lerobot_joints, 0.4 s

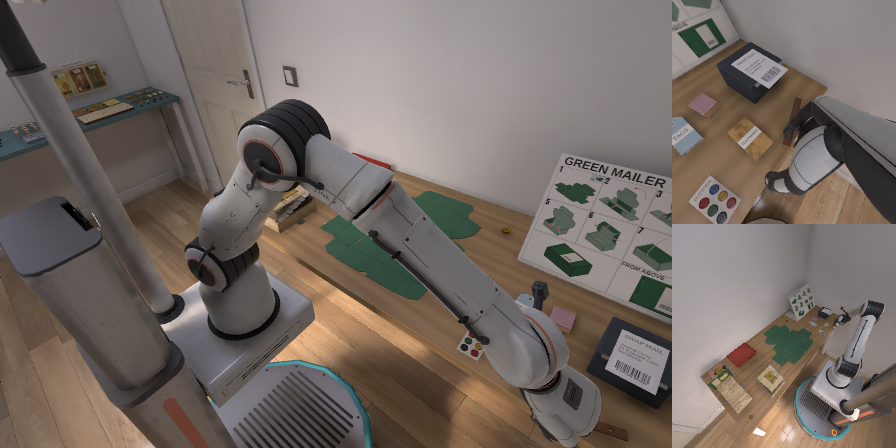R joints 78 33 98 23 39 -26, 303 -574 41, 30 38 -88, 21 -92 -32, 53, tips 22 16 177, 21 119 178, 9 62 105, -14 57 94, -31 56 85. Torso joints 477. Base. Camera -174 -594 749, 55 58 -60, 67 -74 -10
{"j1.pos": 77.9, "j2.pos": 32.7, "j3.pos": 97.9, "j4.pos": 22.9, "j5.pos": 39.5, "j6.pos": -25.7, "grip.pos": 39, "thumb_x.pos": 21.5, "thumb_y.pos": 15.9, "thumb_z.pos": 176.8, "index_x.pos": 21.0, "index_y.pos": 118.6, "index_z.pos": 177.9, "middle_x.pos": 8.8, "middle_y.pos": 61.7, "middle_z.pos": 105.4, "ring_x.pos": -13.9, "ring_y.pos": 57.2, "ring_z.pos": 94.2, "little_x.pos": -30.6, "little_y.pos": 55.6, "little_z.pos": 85.0, "t1.pos": 476.7, "forward.pos": 0.0, "left.pos": 0.0, "turn_left.pos": 0.0}

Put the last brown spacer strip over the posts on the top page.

{"j1.pos": 77.6, "j2.pos": 30.3, "j3.pos": 102.1, "j4.pos": 23.8, "j5.pos": 38.5, "j6.pos": -26.1, "grip.pos": 38, "thumb_x.pos": 21.5, "thumb_y.pos": 15.3, "thumb_z.pos": 176.9, "index_x.pos": 20.9, "index_y.pos": 117.3, "index_z.pos": 178.4, "middle_x.pos": 8.8, "middle_y.pos": 61.7, "middle_z.pos": 105.5, "ring_x.pos": -13.9, "ring_y.pos": 57.3, "ring_z.pos": 94.3, "little_x.pos": -30.5, "little_y.pos": 55.5, "little_z.pos": 84.7, "t1.pos": 476.6, "forward.pos": 0.0, "left.pos": 0.0, "turn_left.pos": 0.0}
